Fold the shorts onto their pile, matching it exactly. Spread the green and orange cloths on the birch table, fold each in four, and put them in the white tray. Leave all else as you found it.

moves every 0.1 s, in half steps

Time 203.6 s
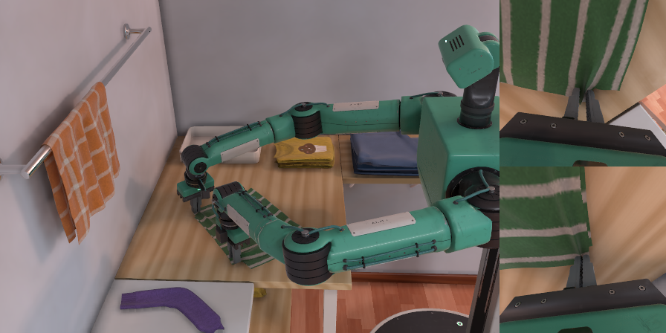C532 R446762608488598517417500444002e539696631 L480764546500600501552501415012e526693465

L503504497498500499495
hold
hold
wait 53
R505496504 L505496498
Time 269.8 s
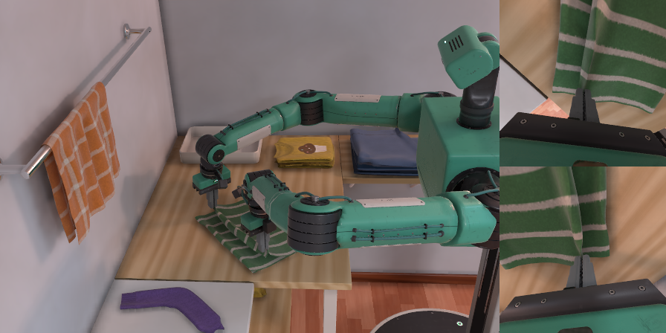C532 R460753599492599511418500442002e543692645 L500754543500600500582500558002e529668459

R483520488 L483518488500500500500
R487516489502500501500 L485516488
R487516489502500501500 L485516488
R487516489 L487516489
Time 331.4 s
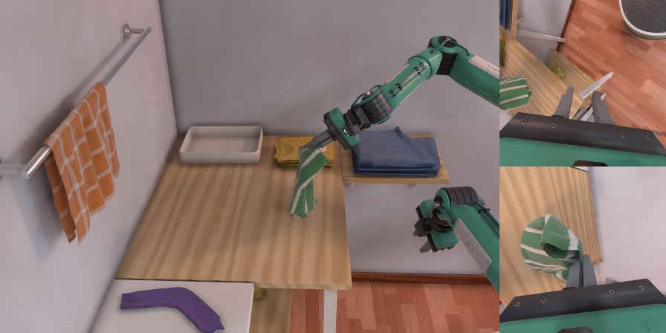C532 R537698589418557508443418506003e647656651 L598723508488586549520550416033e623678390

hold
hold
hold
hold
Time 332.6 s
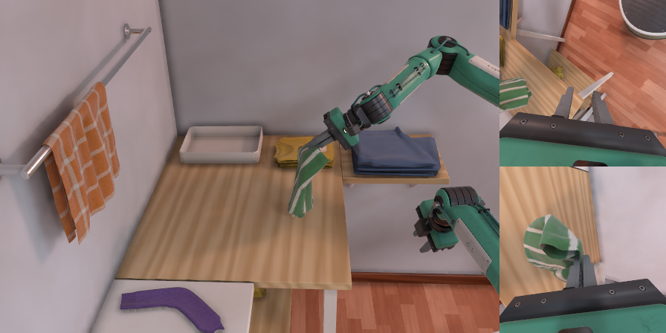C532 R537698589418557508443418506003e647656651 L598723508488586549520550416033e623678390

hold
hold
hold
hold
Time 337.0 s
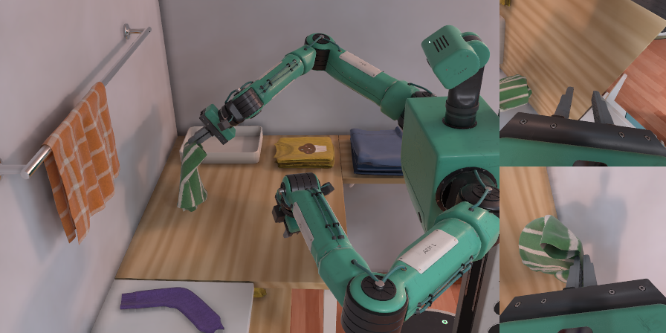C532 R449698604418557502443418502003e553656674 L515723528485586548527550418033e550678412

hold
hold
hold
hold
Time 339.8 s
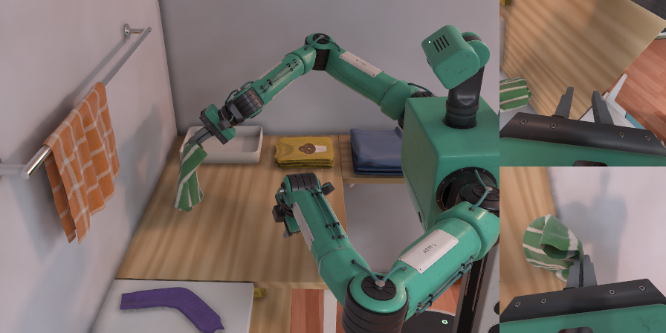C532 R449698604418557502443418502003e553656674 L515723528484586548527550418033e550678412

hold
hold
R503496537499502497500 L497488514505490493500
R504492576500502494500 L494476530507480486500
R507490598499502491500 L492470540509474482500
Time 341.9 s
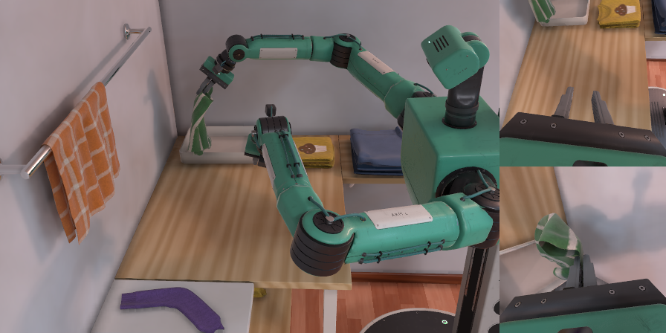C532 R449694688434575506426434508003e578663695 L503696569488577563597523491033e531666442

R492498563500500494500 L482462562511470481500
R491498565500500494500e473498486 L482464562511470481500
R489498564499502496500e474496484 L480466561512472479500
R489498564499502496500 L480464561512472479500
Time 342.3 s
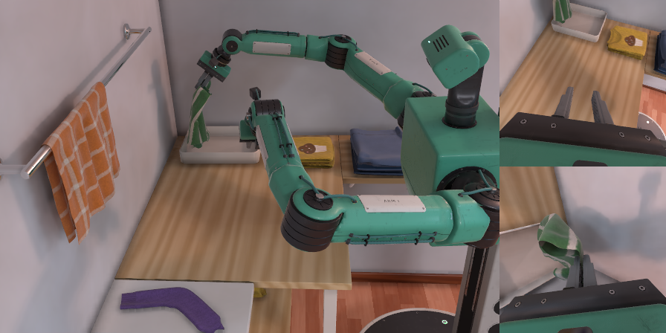C532 R446694703437578506423437508003e574663693 L498689582485574566599507514033e527661454

R491500559499500496500 L482466555511472481500e491480554
R496498535 L491478535508482490500
R502496511
hold
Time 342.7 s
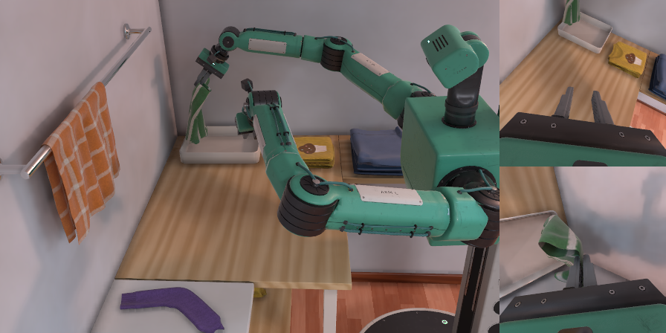C532 R445695710438579506422438508003e570664691 L496686589483572567597500524033e526658461

L502496494
L501498498500500500500
hold
R503498499
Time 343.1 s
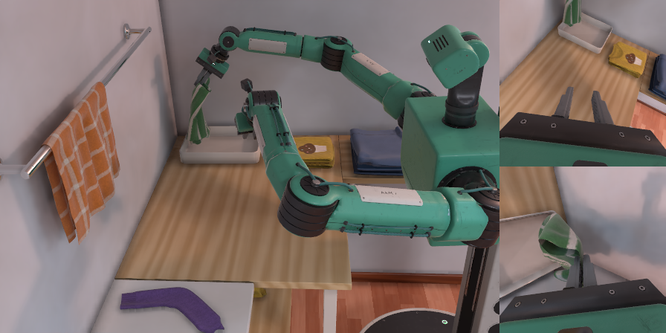C532 R445695710439579506422438508003e571664691 L496686589483572567597500524033e526658461

hold
hold
hold
hold
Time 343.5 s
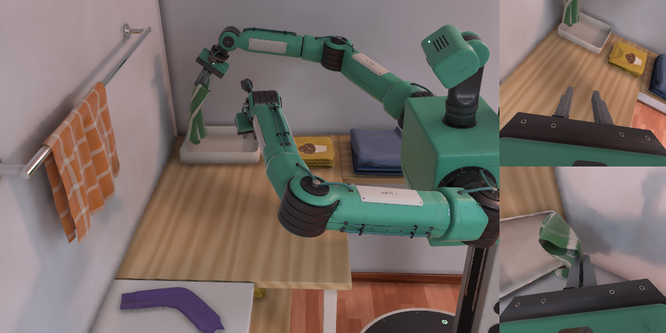C532 R445695710438579506422438508003e571664691 L496686589483572567597500524033e526658461

hold
hold
hold
hold
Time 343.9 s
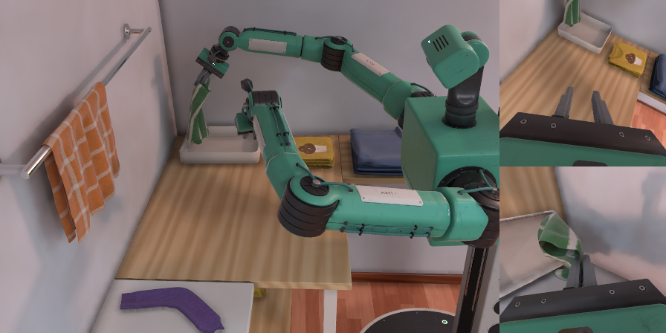C532 R445695710438579506422438508003e571664691 L496686589483572567597500524033e526658461

hold
hold
hold
hold
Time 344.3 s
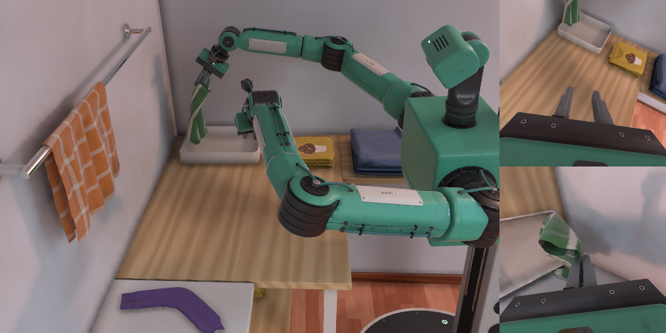C532 R445695710438579506422438508003e571664691 L496686589483572567597500524033e526658461

hold
hold
hold
hold
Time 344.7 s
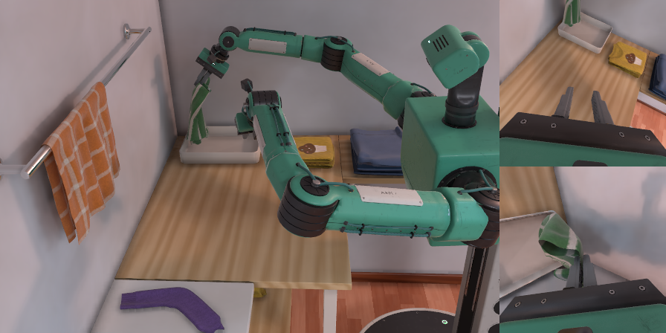C532 R445695710438579506422438508003e571664691 L496686589483572567597500524033e526658461

hold
hold
hold
hold
hold
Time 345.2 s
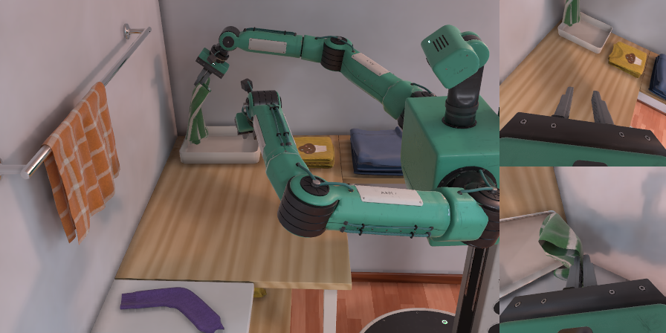C532 R445695710438579506422438508003e571664691 L496686589483572567597500524033e526658461

R483506505
R466516511501500503500
R457524514502500505500
R463522514502500507500
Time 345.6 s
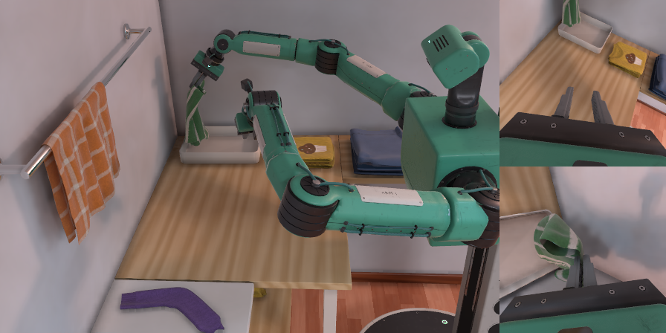C532 R439698712437578506423437508003e564666687 L496686589483572567597500524033e526658461

R479524510
R497526501501500504500
R505528498
R507530498501500503500
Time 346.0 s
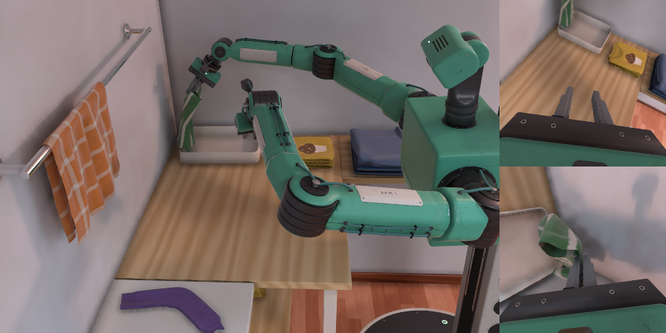C532 R436704713435576506425435507003e563669686 L496686589483572567597500524033e526658461

R503530497501500504500e501514504
R506530496e505508504
R521518495501500504500e524508517
R538508495501500504500e541504528
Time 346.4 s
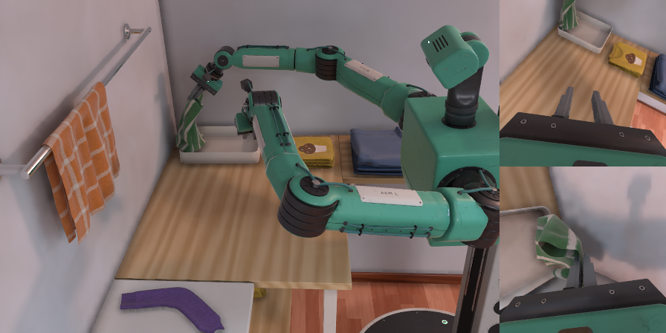C532 R438711713433574507426433507003e566671689 L495686589483572567597500524033e526658461

R546502496501500504500e549506530
R545502493501500504500e545506527
R543504492501500504500
R543504492499500504500
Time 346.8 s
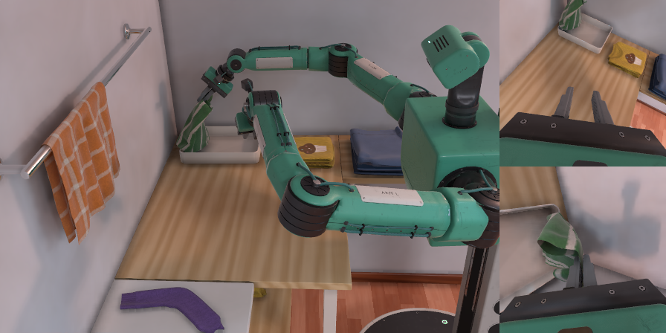C532 R447712712430571507429430507003e578672696 L496686589483572567597500524033e526658461

R543502494499500504500
R541502494501500504500
R527502495
hold
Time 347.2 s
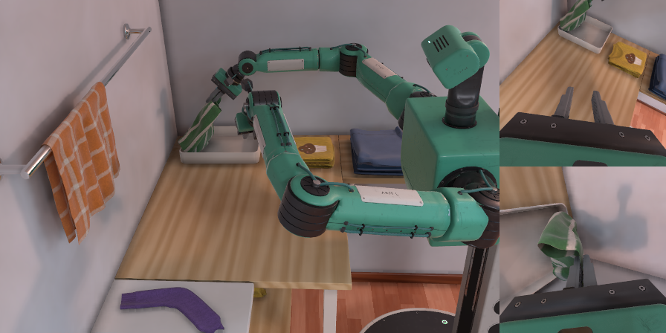C532 R454713711428569507431428507003e587674700 L496686589483572567597500524033e526658461

hold
R501496496
hold
R505498498
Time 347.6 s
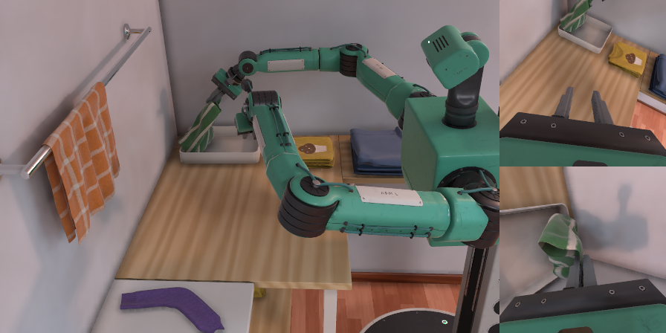C532 R454713711429570507431428507003e587674700 L496686589483572567597500524033e526658461

R516506497501500503500
R527516497501500504500
R533522497500500506500
R534524495500500506500
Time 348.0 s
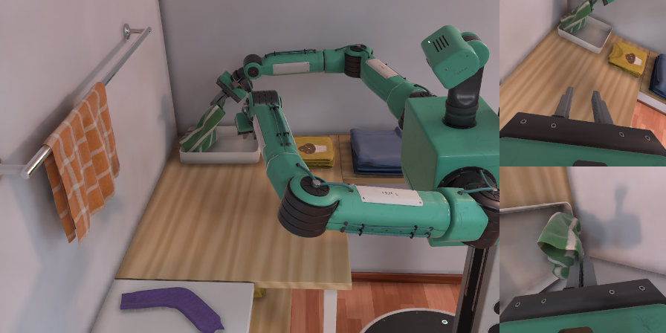C532 R458717711427568507433426507003e592676703 L496686589483572567597500524033e526658461

R532524495500500506500
R532522495502500505500
R532522493502500505500
R532522495500500506500
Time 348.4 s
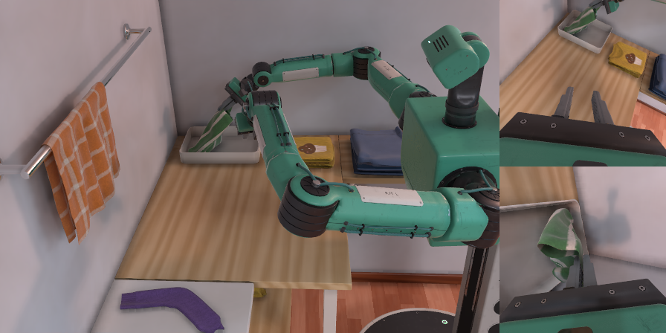C532 R465722710424564508436423507003e600679705 L496686589483572567597500524033e526658461

R534524495500498506500
R534524495501498504500
R531524496501500504500
R527526495501500504500
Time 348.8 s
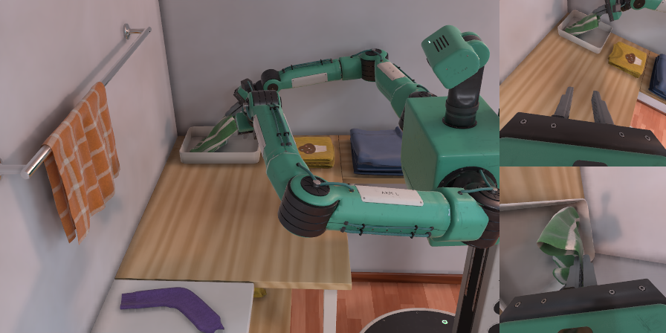C532 R471728710422562508439421506003e607682706 L496686589483572567597500524033e526658461

R527528495500500506500
R527528495500500506500
R530528494501500504500
R529528496502500505500
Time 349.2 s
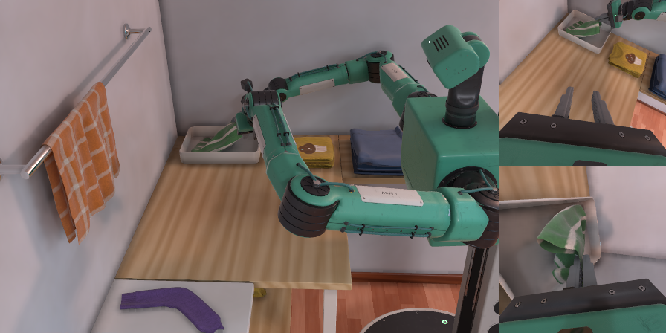C532 R477735709419559508442419506003e613685707 L496686589483572567597500524033e526658461

R527528495502500505500
R527528497501500504500
R518516496
hold
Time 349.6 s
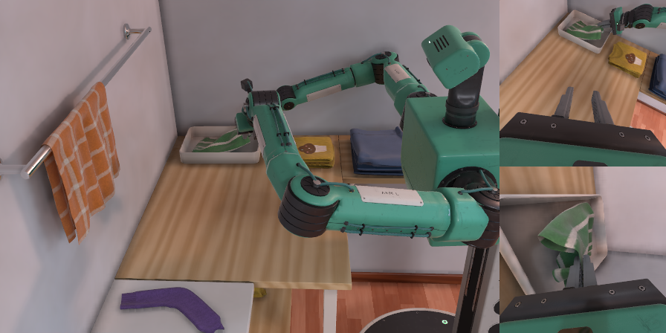C532 R482740709418556508444417506003e617686707 L496686589483572567597500524033e526658461

hold
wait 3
R501494496
hold
hold
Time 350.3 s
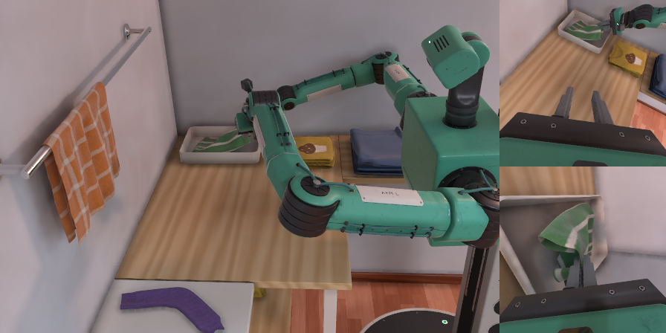C532 R482740708418556508444417506003e617686707 L496686589483572567597500524033e526658461

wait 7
Re494494500
R503496499
hold
hold
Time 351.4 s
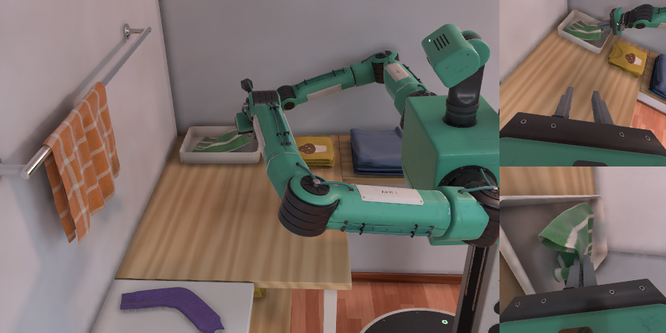C532 R482740708418556508444417506003e617685707 L496686589483572567597500524033e526658461

Re496500499
Re496500499
Re496500499
Re496500499
Re496500499
Re494498498
hold
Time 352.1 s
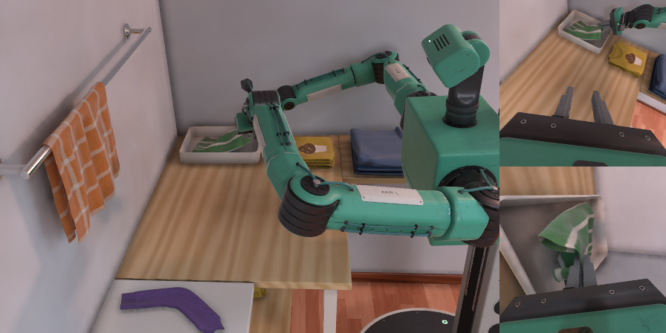C532 R482740708418556508444417506003e617685707 L496685589483572567597500524033e526658461

hold
R507510498500500494500
R511520498500500487500
R512526496499500485500
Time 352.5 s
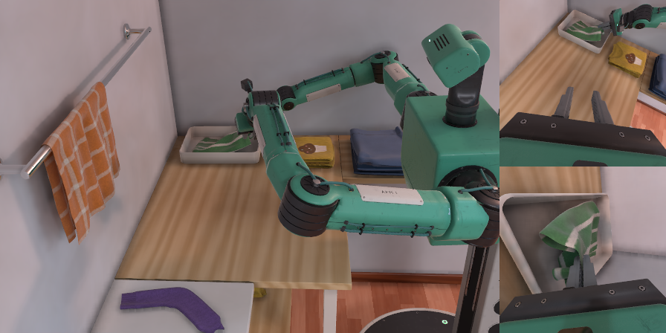C532 R483743708421561508439421506003e617685707 L496686589483572567597500524033e526658461

R512526496499500485500
R514526497499500485500
R514526497497500484500
R510524497499500480500
